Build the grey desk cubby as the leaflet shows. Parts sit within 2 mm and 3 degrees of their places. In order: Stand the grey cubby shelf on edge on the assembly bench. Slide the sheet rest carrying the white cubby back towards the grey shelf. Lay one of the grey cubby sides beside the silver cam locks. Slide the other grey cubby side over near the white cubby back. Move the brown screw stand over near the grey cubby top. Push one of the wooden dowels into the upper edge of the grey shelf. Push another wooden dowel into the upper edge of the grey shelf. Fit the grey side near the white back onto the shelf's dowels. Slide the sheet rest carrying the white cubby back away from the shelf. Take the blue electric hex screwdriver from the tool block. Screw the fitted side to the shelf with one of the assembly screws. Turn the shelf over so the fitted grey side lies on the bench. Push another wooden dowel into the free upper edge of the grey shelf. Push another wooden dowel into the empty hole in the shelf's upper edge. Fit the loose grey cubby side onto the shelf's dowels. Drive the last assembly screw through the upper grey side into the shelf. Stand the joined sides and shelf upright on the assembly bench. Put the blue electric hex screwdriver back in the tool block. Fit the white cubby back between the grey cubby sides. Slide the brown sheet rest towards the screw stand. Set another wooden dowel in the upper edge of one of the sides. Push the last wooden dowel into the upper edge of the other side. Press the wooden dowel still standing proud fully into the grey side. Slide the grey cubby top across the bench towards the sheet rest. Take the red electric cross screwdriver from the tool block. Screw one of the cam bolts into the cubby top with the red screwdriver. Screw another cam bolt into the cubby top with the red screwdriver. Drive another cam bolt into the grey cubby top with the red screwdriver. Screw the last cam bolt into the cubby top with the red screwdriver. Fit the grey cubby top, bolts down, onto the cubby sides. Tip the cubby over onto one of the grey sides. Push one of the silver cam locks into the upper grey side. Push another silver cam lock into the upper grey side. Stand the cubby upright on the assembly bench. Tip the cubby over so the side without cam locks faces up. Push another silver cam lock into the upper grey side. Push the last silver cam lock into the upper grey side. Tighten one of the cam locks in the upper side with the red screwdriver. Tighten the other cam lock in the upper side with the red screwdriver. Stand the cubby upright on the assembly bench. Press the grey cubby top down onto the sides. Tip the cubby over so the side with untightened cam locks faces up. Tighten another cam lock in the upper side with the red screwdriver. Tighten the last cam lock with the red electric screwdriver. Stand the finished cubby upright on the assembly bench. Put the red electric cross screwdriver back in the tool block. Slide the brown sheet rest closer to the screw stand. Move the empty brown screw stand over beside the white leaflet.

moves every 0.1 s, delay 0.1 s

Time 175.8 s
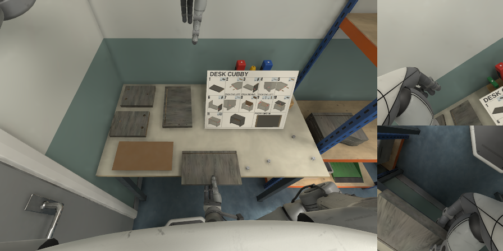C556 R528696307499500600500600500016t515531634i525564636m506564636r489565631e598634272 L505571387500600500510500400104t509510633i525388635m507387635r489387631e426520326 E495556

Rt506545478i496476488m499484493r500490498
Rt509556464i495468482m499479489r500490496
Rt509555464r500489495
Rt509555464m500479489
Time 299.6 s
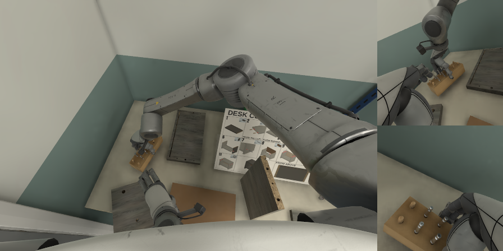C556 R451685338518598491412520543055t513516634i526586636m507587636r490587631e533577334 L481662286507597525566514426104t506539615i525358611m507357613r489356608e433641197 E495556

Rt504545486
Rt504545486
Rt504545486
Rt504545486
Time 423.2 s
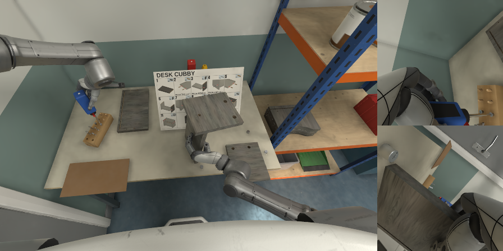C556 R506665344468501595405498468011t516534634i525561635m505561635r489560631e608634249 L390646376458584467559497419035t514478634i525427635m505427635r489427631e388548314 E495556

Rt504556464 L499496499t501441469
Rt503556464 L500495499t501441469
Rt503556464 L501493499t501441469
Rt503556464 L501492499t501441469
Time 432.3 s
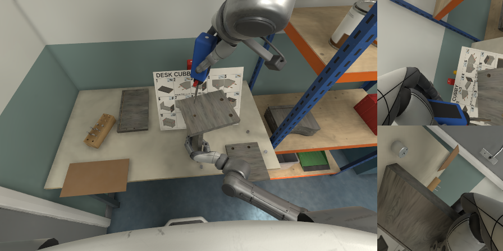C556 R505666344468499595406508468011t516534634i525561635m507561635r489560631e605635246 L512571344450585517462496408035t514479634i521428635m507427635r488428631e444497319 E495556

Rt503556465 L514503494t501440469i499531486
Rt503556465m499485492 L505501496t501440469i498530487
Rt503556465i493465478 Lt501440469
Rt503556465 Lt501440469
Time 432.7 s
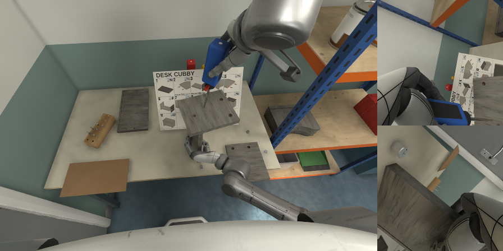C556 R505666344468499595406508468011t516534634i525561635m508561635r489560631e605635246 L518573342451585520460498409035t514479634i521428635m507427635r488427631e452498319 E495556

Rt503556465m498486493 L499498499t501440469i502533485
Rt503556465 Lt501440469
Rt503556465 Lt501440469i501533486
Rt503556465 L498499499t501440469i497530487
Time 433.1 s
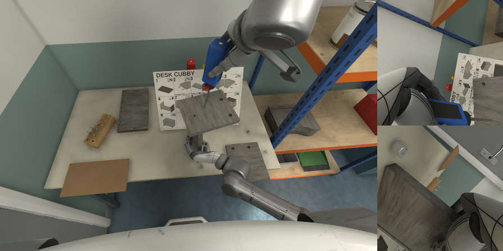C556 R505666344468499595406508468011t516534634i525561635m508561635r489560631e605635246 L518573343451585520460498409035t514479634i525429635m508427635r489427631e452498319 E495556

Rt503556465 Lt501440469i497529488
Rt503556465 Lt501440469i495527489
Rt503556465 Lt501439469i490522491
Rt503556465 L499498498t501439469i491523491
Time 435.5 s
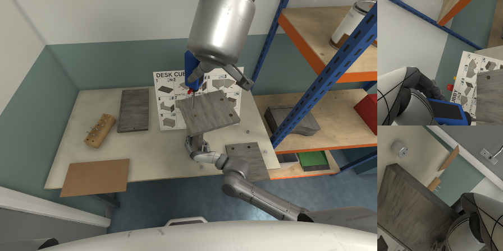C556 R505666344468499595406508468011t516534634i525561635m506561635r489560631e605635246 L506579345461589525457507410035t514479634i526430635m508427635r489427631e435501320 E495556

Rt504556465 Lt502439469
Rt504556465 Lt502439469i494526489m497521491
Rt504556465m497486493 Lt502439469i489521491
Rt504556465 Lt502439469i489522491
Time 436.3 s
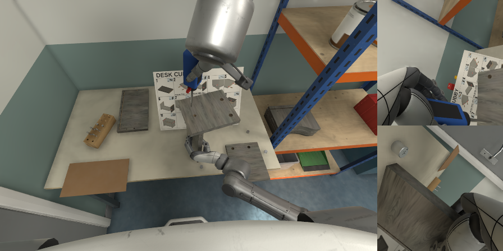C556 R505666344468499595406508468011t516534634i525561635m508561635r489560631e605635246 L504577345461588525459508409035t514479634i529430635m506427635r488428631e434500320 E495556

Rt504556465 L465505500504490502500t503439469i491526489
Rt504556465m497486492 L459515501505488503500t503439469
Rt504556465 L459516502505487503500t503439469
Rt504556465m498485492 L459516502505487503500t503439469i490526489
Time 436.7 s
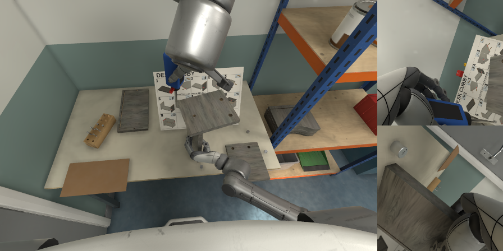C556 R506666344468499595406509468011t516533634i525561635m507561635r489560631e605635246 L490579346455586525472512405035t514480634i531431635m507427635r489428631e429499319 E495556

Rt504556465 L459516501505487503500t503439469r501510497
Rt504556465 L460517501504489503500t503439469i492528488
Rt504556465 L461519502503490502500t503440469i496531486
Rt504556465 L461520503502492501500t503440469
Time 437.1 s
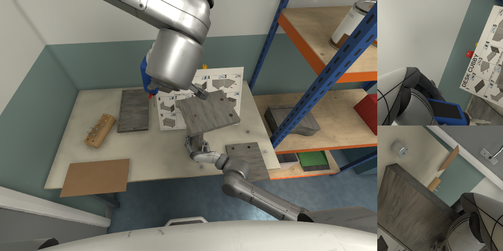C556 R506666344468499595406508468011t516533634i525561635m507561635r489560631e605635246 L473587347448583522487517402035t514479634i521428635m505427635r488428631e424502320 E495556

Rt504556465 L461522503501493500500t503440469i500532486
Rt504556465 L462522503501493500500t503439469i496530487
Rt504556465 L462522502501493500500t503439469
Rt504556465 L463522502501494500500t503439469i498531486
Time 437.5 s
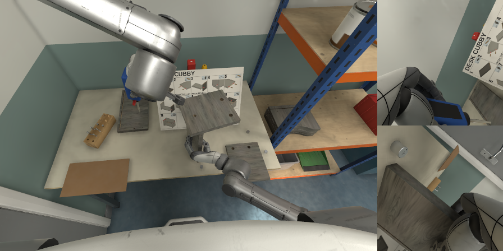C556 R506666344468499595406509468011t516533634i525561635m507561635r489560631e606635246 L458596349446582517498519402035t514479634i523429635m506427635r489428631e415508320 E495556

Rt504556465 L463522502501494499500t503439469
Rt504556465 L463522503501494499500t503439469i496530487
Rt504556465 L463522503501493499500t503439469i494528488
Rt504556465 L463521503500493500500t503439469
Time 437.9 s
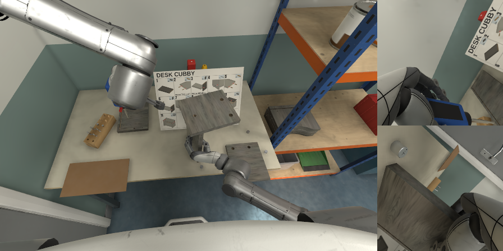C556 R506666344468499595406509468011t516533634i525561635m507561635r489560631e606635246 L442606350446583514507520402035t514480634i532432635m507427635r490428631e404515318 E495556

Rt504556465 L462522504500493499500t503438469i488524489
Rt504556465 L459522505499493498500t504438469
Rt504556465 L455524506497491497500t504438468i490527488
Rt504556465 L452525507496491497500t504439469i496530487
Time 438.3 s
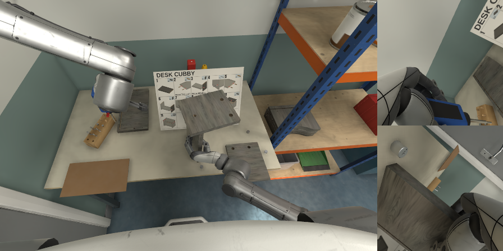C556 R506666344468499595406509468011t516533634i525561635m507561635r489560631e606635246 L426616352446584507517519403035t514479634i525429635m505427635r489428631e394521314 E495556

Rt504556465 L452525508496491496500t504439469
Rt504556465 L452524508496490496500t504439469i499531486
Rt504556465 L454523507496490496500t504439469
Rt504556465 L459520506497492497500t503439469
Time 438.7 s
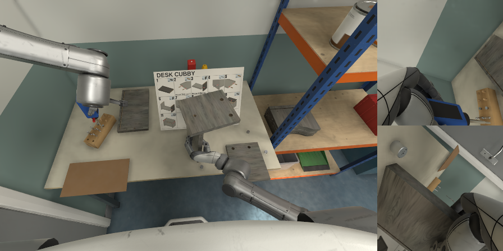C556 R506666344468499595406509468011t516533634i525561635m507561635r489560631e606635246 L406627355451587494532511406035t514480634i521429635m505427635r489428631e382526307 E495556

Rt504556465 L465517505498493498500t503439469
Rt504556465 L474513504498495498500t503439469i499530487
Rt504556465 L482508503499496498500t503439469
Rt504556465 L491503501t503439469
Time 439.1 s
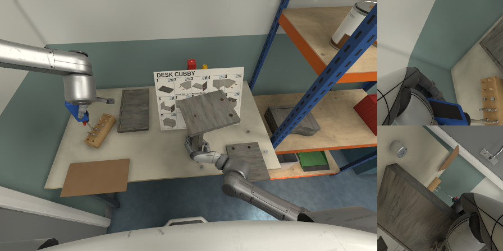C556 R506666344468499595406509468011t516533634i525561635m507561635r489560631e606635246 L393635357455588486541506409035t514480634i524430635m506427635r489428631e376530303 E495556

Rt504556465 Lt503439469
Rt504556465 Lt503439469
Rt504556465 Lt503439469
Rt504556465 L501498499t503439469
Rt504556465 Lt503439469
Rt504556465 Lt503439469
Rt504556465 L502498499t503439469
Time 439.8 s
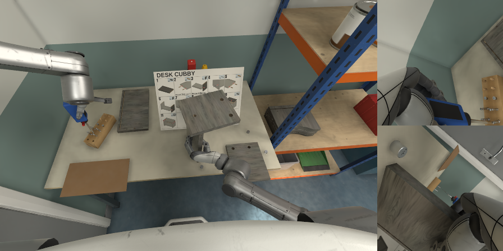C556 R506666344468499595406509468011t516533634i525561635m507561635r489560631e606635246 L391636357456589486542506409035t514480634i525430635m506427635r489428631e375531302 E495556

Rt504556465 Lt503439469
Rt504556465 L502498499t503439469
Rt504556465 Lt503439469
Rt504556465 Lt503439469
Rt504556465 L496501494500500499500t503439469
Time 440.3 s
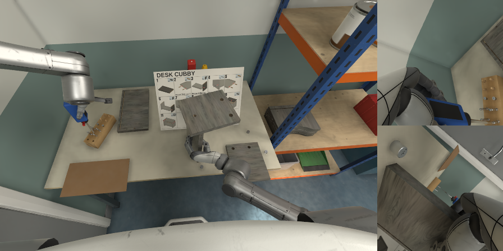C556 R506666344468499595406509468011t516533634i525561635m507561635r489560631e606635246 L391636357456589486542506409035t514480634i525430635m506427635r489428631e375531302 E495556

Rt504556465 L487506485500500497500t503439469
Rt504556465 L483513482501500496500t503439469
Rt504556465 L488518486t503439469
Rt504556465 L496517494t503439469
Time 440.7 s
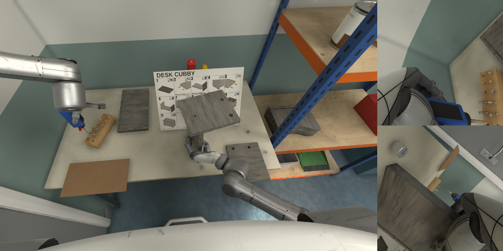C556 R506666344468499595406509468011t516533634i525561635m507561635r489560631e606635246 L387640352459590486542505409035t514480634i525430635m506427635r489428631e371532298 E495556

Rt504556464i493466479 L500513498t503439469r500510496
Rt504556464 L502507500t503439469
Rt504556465 Lt503439469
Rt504556465 Lt503439469
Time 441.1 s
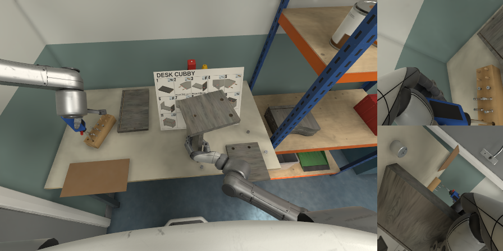C556 R506666344468499595406509468011t516534634i525561635m507561635r489560631e606635246 L386646352459590486542505409035t514480634i525430635m506427635r489428631e371536298 E495556

Rt504556465 Lt503439469r500509497
Rt504556464 L501498499t503439469
Rt504556464 Lt503439469
Rt504556465 Lt503439469
Rt504556465 Lt503439469
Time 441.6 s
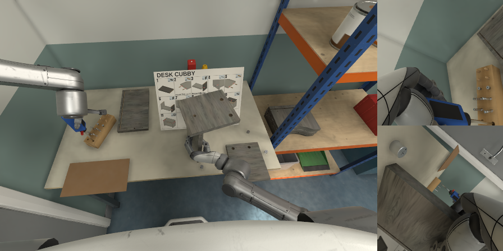C556 R506666344468499595406509468011t516533634i525561635m507561635r489560631e606635246 L386646352460590486542505409035t514480634i525430635m506427635r489428631e371536299 E495556

Rt504556465 L502499499t503439469
Rt504556464 L502501499500500499500t503439469
Rt504556464 L501502499t503439469
Rt504556465 L501502499t503439469
Rt504556465 L501503499t503439469
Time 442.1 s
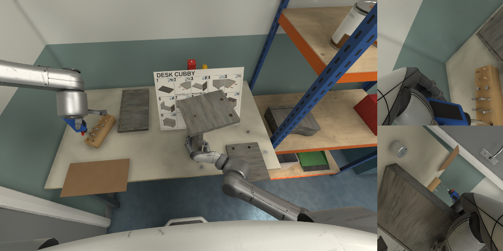C556 R506666344468499595406509468011t516533634i525561635m507561635r489560631e606635246 L386647352460591486542505409035t514480634i525430635m506427635r489428631e371537299 E495556

Rt504556465 L501503499t503439469
Rt504556464 L501504499t503439469
Rt505556464 L501504499t503439469
Rt504556465 L501502499t503439469
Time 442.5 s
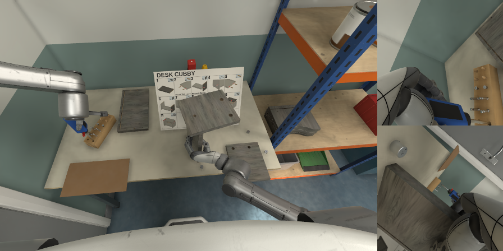C556 R506666344468499595406509468011t516533634i525561635m507561635r489560631e606635246 L386649352460591486542505409035t514480634i525430635m506427635r489428631e371539299 E495556

Rt504556465 Lt503439469
Rt504556465 L501498499t503439469
Rt505556464 Lt503439469
Rt505556464 Lt501442473i497527489m500519492
Rt505556465 L501499499t499448478i497523491m500517493r501508497
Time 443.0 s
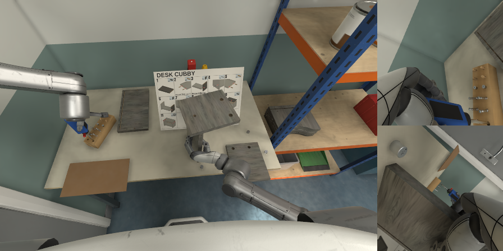C556 R506666344468499595406509468011t516533634i525561635m507561635r489560631e606635246 L386650352460591486542505409035t514480634i525430635m506427635r489428631e371539300 E495556

Rt505556465 L501501498t496455484i497519494m500515495r501507498
Rt505556465 Lt494463489i497514496m500512496r500506498
Rt505556464 L501499499500500501500t492471492i499510497m500510496r500504499
Rt505556464 L501498499499501502500t494479496i500506499m500508498r500503499
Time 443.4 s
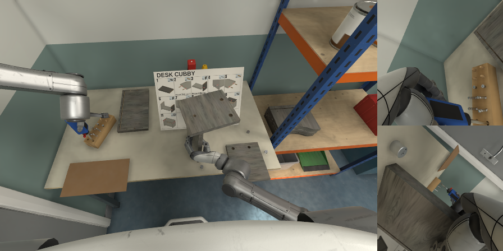C556 R506666344468499595406509468011t516533634i525561635m507561635r489560631e606635246 L386651352460591486542505409036t514480634i525429635m507427635r489427631e372540300 E495556

Rt505556465 L502499499498503503500t497486498i500501500m499505499r500501500
Rt505556465 L502499499497504503500t497488499m499504499
Rt505556465 L503500498496504504500t498490499i500501500r500501500
Rt505556464 L503500498496504504500t498491499m499504499
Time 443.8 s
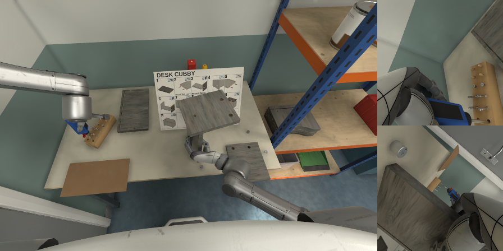C556 R506666344468499595406509468011t516533634i525561635m507561635r489560631e606635246 L386651352456589485538504408038t513481634i525428636m507426635r489426631e373540301 E495556

Rt505556464 L503500499497504504500t499492499i500501499
Rt505556465 L502500499497504504500t499492499
Rt505556465 L502500498497503503500t499492499
Rt505556465 L501500498497502502500t499493499i500501500m500503499
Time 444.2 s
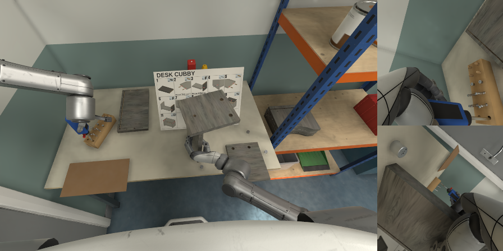C556 R506666344468499595406509468011t516533634i525561635m507561635r489560631e606635246 L387651352450585484533501406039t513481635i525427635m506426635r489426631e375540303 E495556

Rt505556464 L501500498498502502500t499493499
Rt505556464 L501500499t499493499
Rt505556465 L501500499t499493499m500503500
Rt505556465 Lt499493499
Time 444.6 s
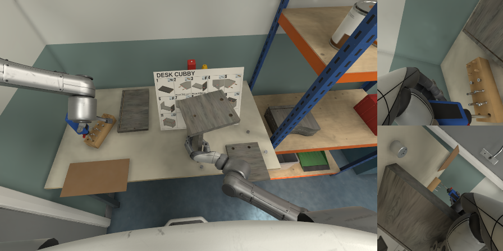C556 R506666344468499595406509468011t516533634i525561635m507561635r489560631e606635246 L387651352448584483531500405039t513481634i525427635m506425635r489426631e376540304 E495556

Rt505556465 Lt499494499
Rt505556464 Lt500494499
Rt505556464 Lt500494499
Rt505556465 Lt500486498i499504499m500505499
Rt505556465 Lt503466491i498515495m500511496r500504499
Rt505556465 Lt506447479i497527490m499517494r500508498
Rt505556464 Lt509439468i496533485m499521491r500510497
Rt505556464 Lt508440468
Rt505556465 Lt508440468i495533485m499522491r500510497
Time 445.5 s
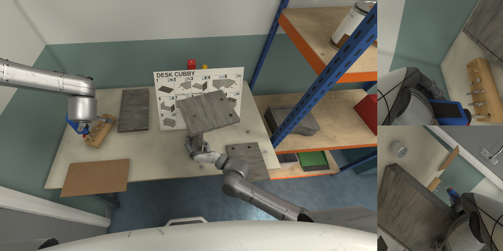C556 R506666344468499595406509468011t516533634i525561635m507561635r489560631e606635246 L387651352448584483531500405035t514478634i526428635m506426635r489427631e376540304 E495556

Rt505556465 Lt508440467m499522491
Rt505556465 Lt509440467
Rt505556464 L500500499t509440467
Rt505556464 L500499499t509440467
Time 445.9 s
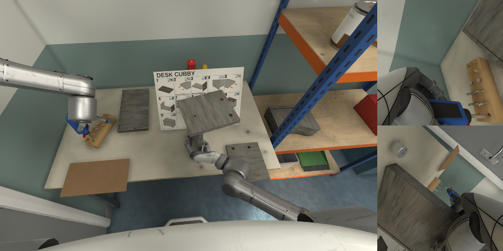C556 R506666344468499595406509468011t516533634i525561635m507561635r489560631e606635246 L387651352448584483531500405035t514478634i526428635m507426635r488427631e376540304 E495556

Rt505556465 L500494499t509440467e503494502
Rt505556465 L500488499t509440467e501491500
Rt505556465 L501483499t509440467
Rt505556464 L501481499t509440467
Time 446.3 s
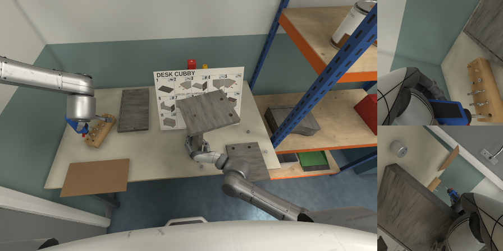C556 R506665344468499595406509468011t516533634i525561635m507561635r489560631e606635246 L387649351448584483531500405035t514478634i526428635m507426635r488427631e376538304 E495556

Rt505556464 L501477499t509440467
Rt505556465 L502472502500499500500t509440467
Rt505556465 L505474510500497500500t509440467
Rt505556465 L508478522501495500500t509440467
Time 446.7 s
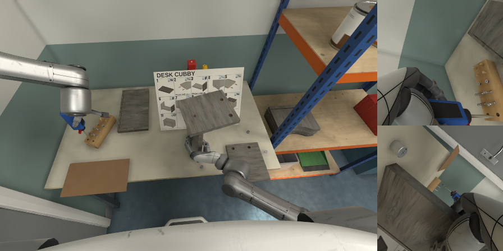C556 R506666344468499595406509468011t516533634i525561635m507561635r489560631e606635246 L387641352449584483531500405035t514478634i526428635m507426635r488427631e375532302 E495556

Rt505556464 L512486537501492499500t509440467i495533485
Rt505556464 L515491547501489499500t509440467
Rt505556465 L515494546501489499500t509440467
Rt505556465 L513496539502491499500t509440467i497534485
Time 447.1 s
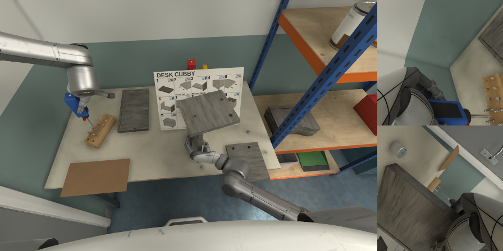C556 R506666344468499595406509468011t516533634i525561635m507561635r489560631e606635246 L391635365452585478542500409035t514478634i524428635m506426635r488427631e381532308 E495556

Rt505556465 L509502526502494499500t509440467
Rt505556464 L505507514502497499500t509440468
Rt505556464 L502506504501499500500t508440468
Rt505556465 Lt508440468
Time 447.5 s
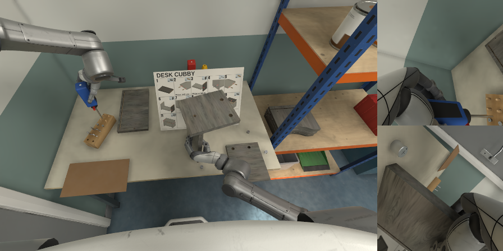C556 R506666344468499595406508468011t516533634i525561635m507561635r489560631e606635246 L395637377455586474551501414035t514478634i524428635m506426635r488427631e389537314 E495556

Rt505556465 Lt508440468r501510497
Rt505556465 Lt508440468
Rt505556464 Lt508440468
Rt505556464 Lt508440468
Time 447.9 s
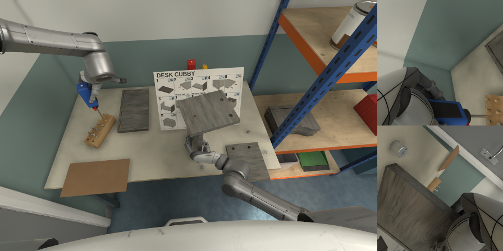C556 R506666344468499595406509468011t516533634i525561635m507561635r489560631e606635246 L395637378455586475551501414035t514478634i524428635m506426635r488427631e389538315 E495556

Rt505556465 L500498499t508440468
Rt505556465 L496501493500500499500t508440468
Rt505556465 L491506484500500498500t508440468
Rt506556464 L490511483t508440468
Rt506556464 L495514490t508440468
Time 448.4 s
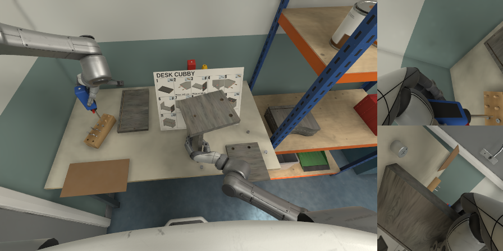C556 R506666344468499595406508468011t516533634i525561635m507561635r489560631e606635246 L393640374457587475551500414035t514478634i524428635m506426635r488427631e387538313 E495556

Rt505556465 L500511497t508440468
Rt506556465 L502505500t508440468
Rt506556465 L502500500t508440468
Rt506556464 L501500499t508440468
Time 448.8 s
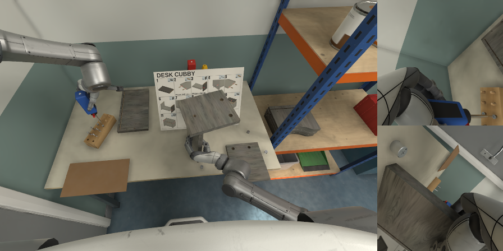C556 R506666344468499595406509468011t516533634i525561635m507561635r489560631e606635246 L392644373457587475551500414035t514478634i524428635m506426635r488427631e386540313 E495556

Rt506556464 L500501499t508440468
Rt506556465 L500501499t508440468
Rt506556465 L501501499t508440468
Rt506556465 L501501499t508440468
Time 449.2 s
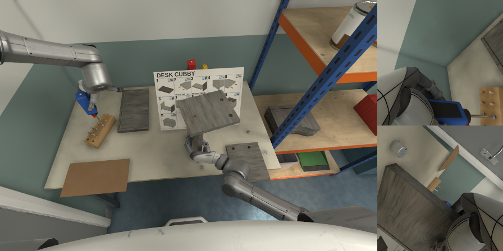C556 R506666344468499595406509468011t516533634i525561635m507561635r489560631e606635246 L392645373457587475551500414035t514478634i524428635m506426635r488427631e387541313 E495556

Rt506556464 L501501498t508440468
Rt506556464m499486493 L501503498t507440468
Rt506556465 Lt507440468
Rt506556465 Lt507440468
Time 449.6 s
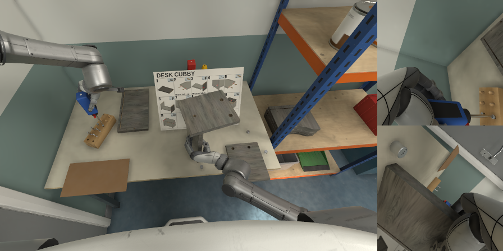C556 R506666344468499595406508468011t516534634i525561635m507561635r489560631e606635246 L392645374457587475551501414035t514478634i524428635m506426635r488427631e386542314 E495556

Rt506556464 Lt507440468
Rt506556464 Lt507440468
Rt506556464 Lt507440468
Rt506556465 Lt507440468m499523491
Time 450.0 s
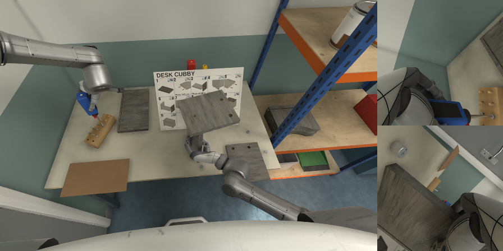C556 R506666344468499595406509468011t516534634i525561635m507561635r489560631e606635246 L392646373457587475551500414035t514478634i524428635m506426635r488427631e387542314 E495556

Rt506556465 Lt507440468
Rt506556464 Lt507440468
Rt506556464 Lt507440468
Rt506556464m498485492 Lt507440468
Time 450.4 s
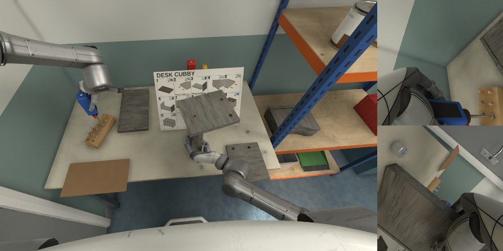C556 R506666344468499595406509468011t516534634i525561635m507561635r489560631e606635246 L392646373457587475551500414035t514478634i524428635m505426635r488427631e387542314 E495556

Rt506556465 Lt507440468
Rt506556464 Lt507440468
Rt506556464 Lt507440468
Rt506556464 Lt507440468i497533486
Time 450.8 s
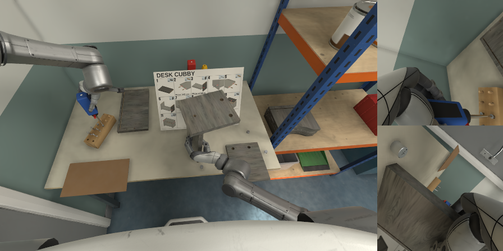C556 R506666344468499595406509468011t516534634i525561635m505561635r489560631e606635246 L392646373457587475551500414035t514478634i524428635m505426635r488427631e387542314 E495556

Rt506556464 L500502499t507440468
Rt506556464 L499503499t506440468m500523490
Rt506556464 L499503498t506440468
Rt506556464 Lt506440468
